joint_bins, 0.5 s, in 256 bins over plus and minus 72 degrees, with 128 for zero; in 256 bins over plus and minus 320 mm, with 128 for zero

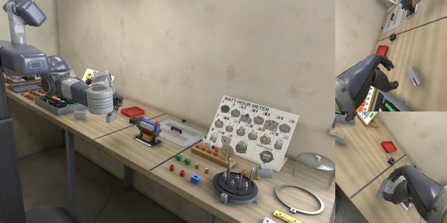R joints 86 91 -86 132 76 -60 31, 377 -229 162, -1 -1 -100, 94 34 -1, 39, tips 16 17 124, 24 71 125, 6 71 125, -10 43 56, -22 42 51. L joints 56 98 -97 124 65 -49 30, 422 121 138, 13 12 -98, -69 72 0, 42, tips 15 -18 125, 24 -75 126, 7 -75 125, -10 -40 66, -21 -39 60. Torso joints 585. Base. Camera -463 -1237 658, 75 56 -34, 62 -78 9

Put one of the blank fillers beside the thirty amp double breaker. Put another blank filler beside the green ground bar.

128 128 128 128 128 128 128 64 128 128 128 128 128 128 128 128 128 128 128 128 128 128 128 139 123 121 122 172 150 19 112 128 128 128 128 128 128 128 128 128 128 128 128 128 128 128 128 128 128 128
